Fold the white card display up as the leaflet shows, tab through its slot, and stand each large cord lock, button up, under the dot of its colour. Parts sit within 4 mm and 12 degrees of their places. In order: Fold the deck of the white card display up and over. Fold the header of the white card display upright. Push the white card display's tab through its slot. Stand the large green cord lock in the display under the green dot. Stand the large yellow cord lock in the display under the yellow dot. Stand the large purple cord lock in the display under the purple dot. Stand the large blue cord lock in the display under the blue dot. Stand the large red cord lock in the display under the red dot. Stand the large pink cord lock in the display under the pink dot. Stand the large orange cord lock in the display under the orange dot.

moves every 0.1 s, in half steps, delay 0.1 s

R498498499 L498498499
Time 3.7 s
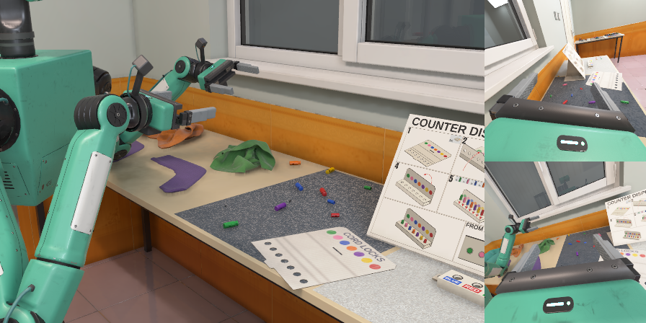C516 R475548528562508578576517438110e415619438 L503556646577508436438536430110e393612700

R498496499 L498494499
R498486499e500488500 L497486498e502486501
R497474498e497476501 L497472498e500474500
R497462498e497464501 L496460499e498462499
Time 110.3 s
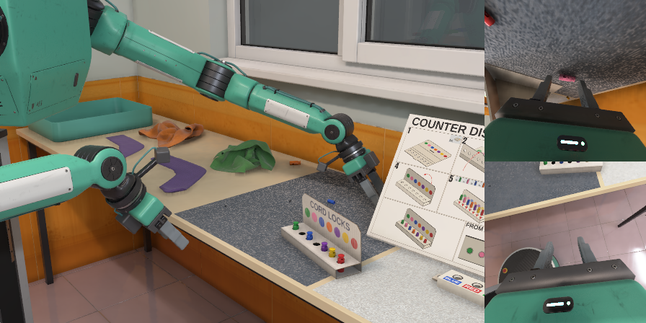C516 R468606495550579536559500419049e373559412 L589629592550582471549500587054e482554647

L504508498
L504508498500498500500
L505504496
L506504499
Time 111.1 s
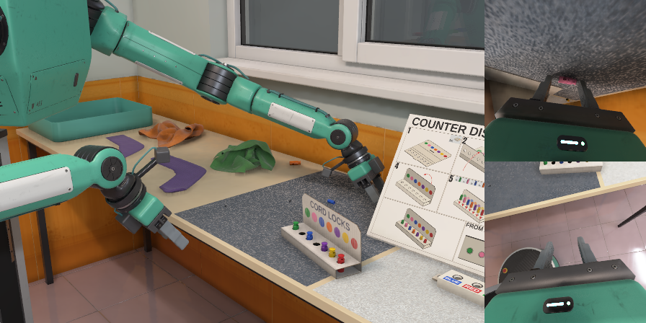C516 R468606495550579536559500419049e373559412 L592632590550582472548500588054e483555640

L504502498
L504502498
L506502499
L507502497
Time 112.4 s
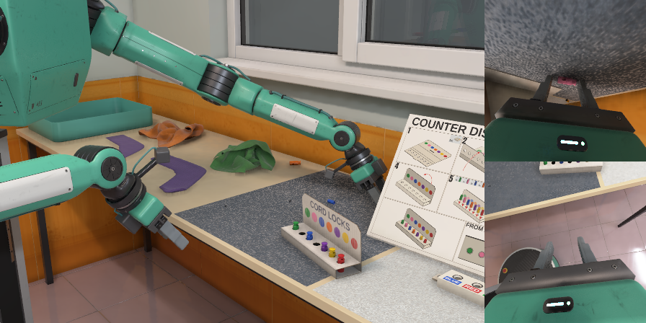C516 R468606495550579536559500419049e373559412 L594633590550582472548501588041e484555636

hold
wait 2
L491470503
L484444506500502500500
L465438508502514501500
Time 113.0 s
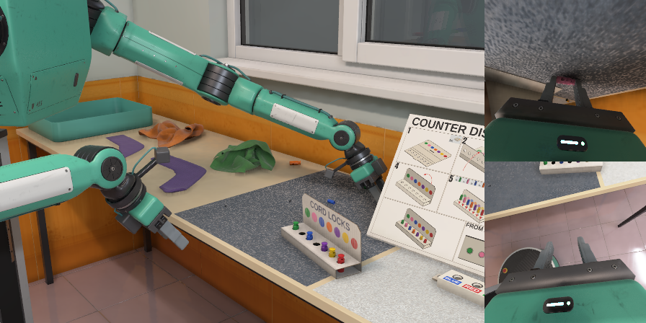C516 R468607495550579536559500419049e373559412 L593631590550582472548500588036e484555638

L443452502505528503500
L413470499507544507500
L389486496507556507500e473492578
L376494497505560506500
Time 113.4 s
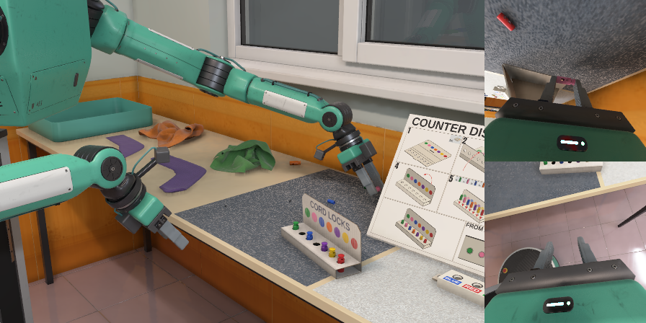C516 R468606495550579536559500419049e373559412 L582621590543584467563499578036e481552654

L371496496504558505500
L374494496501556506500
L372496495499556504500
L374494496496556502500
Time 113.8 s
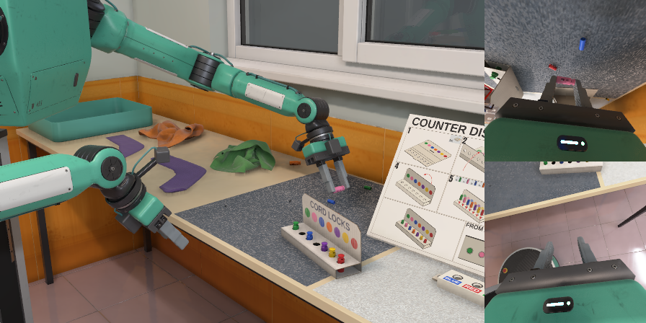C516 R468606495550579536559500419049e373559412 L557620590524586455588499547036e473551670

L372496495494558501500e461496549
L380498495491560499500e467496541
L392506494488558499500
L428528492492540502500
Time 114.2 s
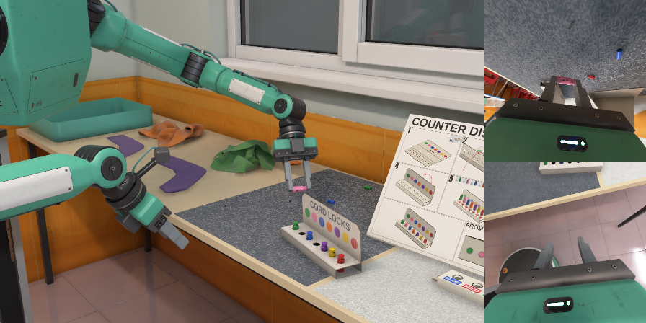C516 R468606495550579536559500419049e373559412 L532618589504584447600500508036e465550681

L464548489496522499500
L486554488
L494548491500502500500
L496534495
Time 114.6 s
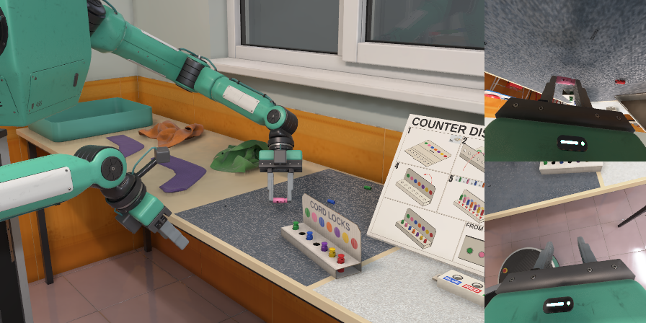C516 R468606495550579536559500419049e373559412 L522627588494582443599500488036e462554681

L498522499
L499510502
L500502500500500500514
hold
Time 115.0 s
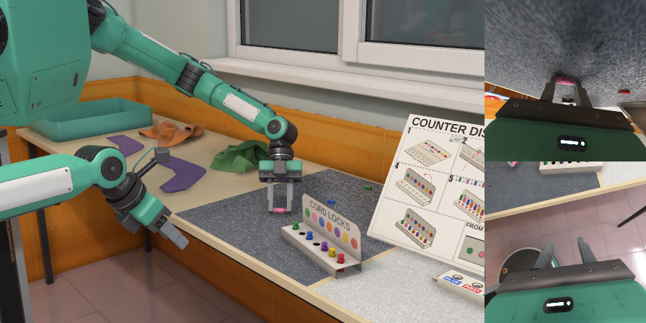C516 R468606495550579536559500419049e373559412 L522632587493582443599500488036e462557679

hold
hold
hold
hold
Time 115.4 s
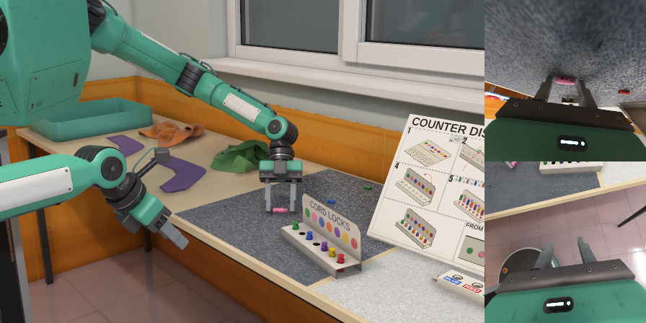C516 R468606495550579536559500419049e373559412 L522632587493582443599500488050e462557679

L497496501
L497476501500502500500
L497458501500508500500
L497464501501530498500
L496484499501552498500
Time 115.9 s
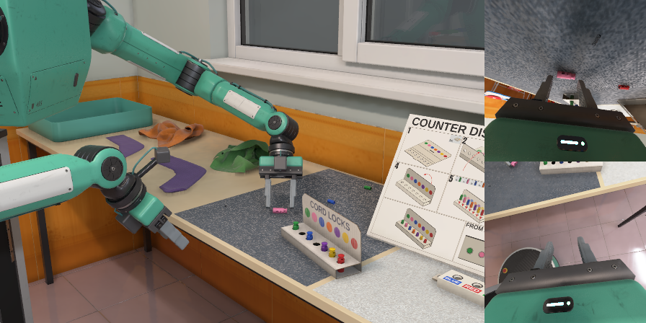C516 R468606495550579536559500419049e373559412 L522628587492582444599500486050e463556680

L496496499500564500500e542498449
L494498501502568501500
L493498503503570499500
L492498502503570499500
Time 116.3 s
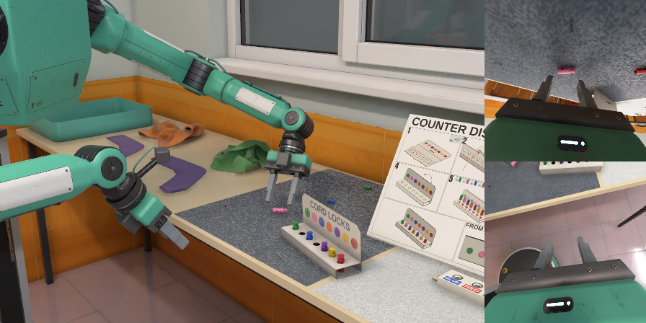C516 R468606495550579536559500419049e373559412 L521626587470582452585500447050e470555671

L493498503503570499500
L498498503501570498500
L505498503501570498500e544484426
L515498503502568501500
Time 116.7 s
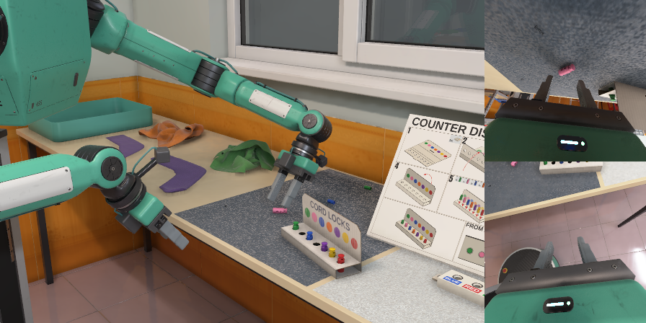C516 R468606495550579536559500419049e373559412 L520626588451583473548500413050e478554658

L533498501503566499500
L547500499501560498500
L544500499501546498500
L532500500501532498500
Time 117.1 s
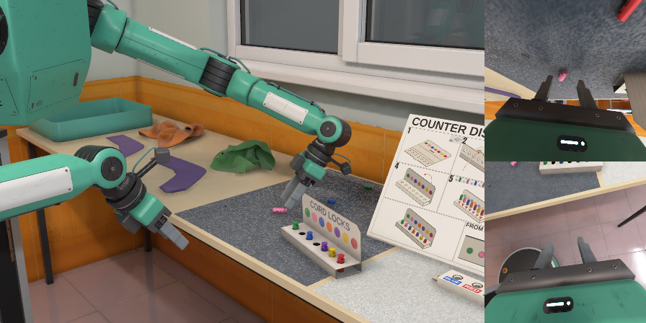C516 R468606495550579536559500419049e373559412 L527626588444583498504500400050e486550640

L515500503501518498500
hold
hold
L499498502
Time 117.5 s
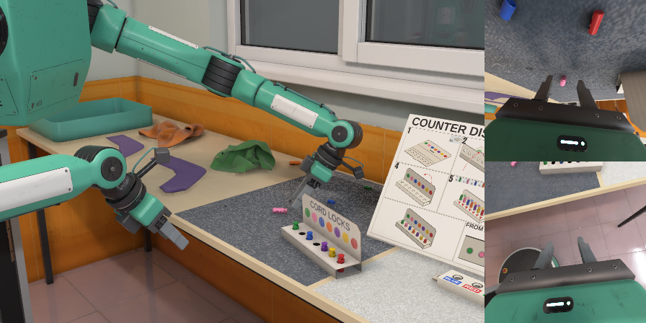C516 R468606495550579536559500419049e373559412 L531627587444583507488500401050e488549631

hold
hold
L496500502500500500494
L493504503
L492506504500500500493
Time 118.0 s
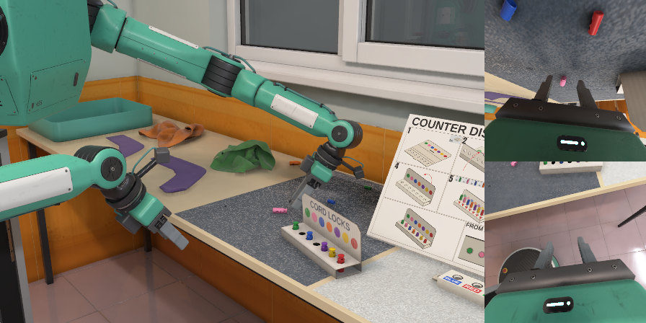C516 R468606495550579536559500419049e372559412 L531627587445583507488501401043e488549631

L489508505
L489508505
L489508505498500499494
L491506503
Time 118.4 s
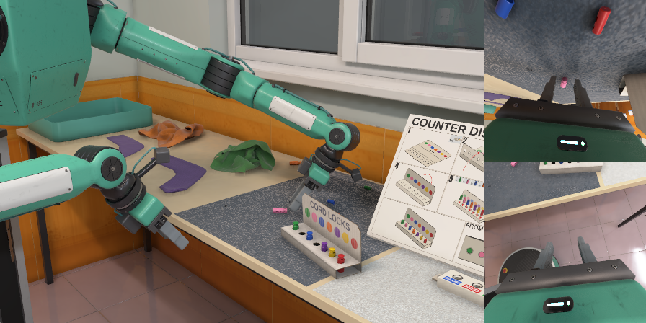C516 R468606495550579536559500419049e372559412 L530629588444583507488501401036e488550632

L491506503
L489506502
L488504504
L488504504
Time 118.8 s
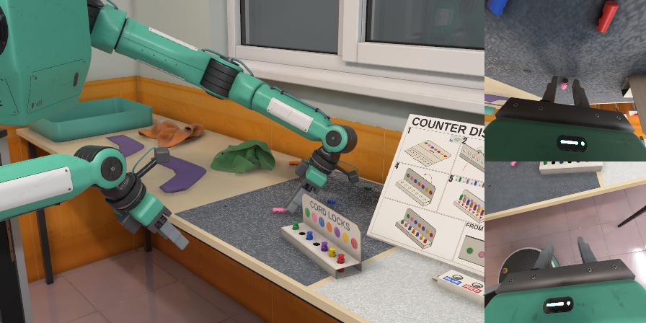C516 R468606495550579536559500419049e372559412 L528630588445583506488500401030e487551634

L491502503499500502497
L490504500
L488502499500500500500
L487504501
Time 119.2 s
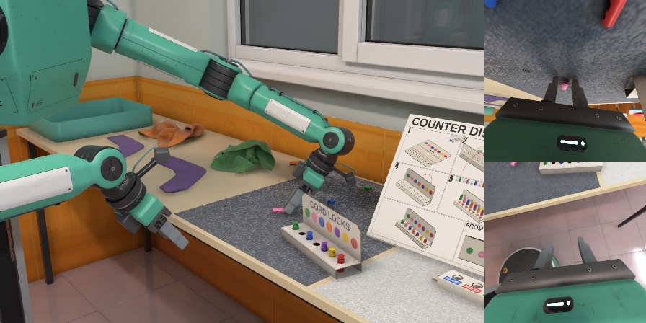C516 R468606495550579536559500419049e373559412 L526631589444583506488500401027e486552635

L489502502
L489504502
L490504500
L499498502
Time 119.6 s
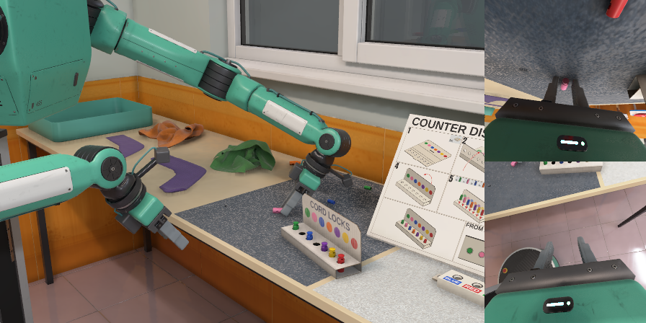C516 R468606495550579536559500419049e373559412 L524632589445583506488500401027e485552637

hold
hold
hold
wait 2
L499498502500500500482
